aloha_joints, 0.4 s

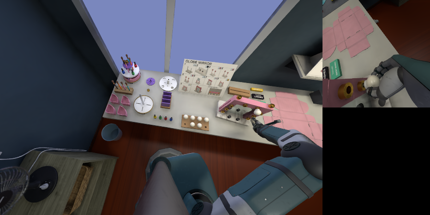R joints -26 65 82 -2 113, 681 330 122, 34 78 -52, 40 -62 -67, 28, tips 15 25 124, 23 68 126, 7 68 125. Torso joints 766. Base. Head 80 67. Camera -50 230 913, 7 38 -92, 99 -17 0
[-0.453, 1.139, 1.431, -0.038, 1.971, 0.29, 0.015, 0.025, 0.124, 0.023, 0.068, 0.126, 0.007, 0.068, 0.125, 0.766, 0.000, 0.000, 0.000, 1.398, 1.169]

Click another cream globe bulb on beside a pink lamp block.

[-0.461, 1.158, 1.384, -0.010, 1.991, 0.14, 0.016, 0.039, 0.121, 0.022, 0.060, 0.124, 0.006, 0.061, 0.122, 0.766, 0.000, 0.000, 0.000, 1.397, 1.169]
